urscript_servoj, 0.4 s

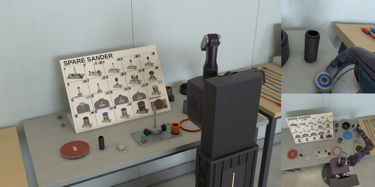R joints 67 67 -86 72 66 -28 70, 587 -436 12, 31 36 -88, 76 -65 0, 29, tips 13 10 105, 13 69 106, 5 36 62, -8 33 55, -18 32 50. Torso joints 615. Base. Camera -1075 844 952, 83 -37 -42, -42 -91 -4
servoj([1.1688, 1.1735, -1.4980, 1.2570, 1.1495, -0.4940, 1.2149])
rq_move(162)
set_thumb([0.013, 0.010, 0.105])
set_index([0.013, 0.069, 0.106])
set_middle([0.005, 0.036, 0.062])
set_ring([-0.008, 0.033, 0.055])
set_little([-0.018, 0.032, 0.050])
set_torso([0.615])
set_base([0.000, 0.000, 0.0000])

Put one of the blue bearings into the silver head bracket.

servoj([1.1717, 1.1802, -1.4946, 1.2713, 1.1359, -0.5056, 1.2272])
rq_move(195)
set_thumb([0.013, 0.018, 0.105])
set_index([0.013, 0.060, 0.106])
set_middle([0.005, 0.037, 0.062])
set_ring([-0.008, 0.034, 0.056])
set_base([0.000, 0.000, 0.0001])
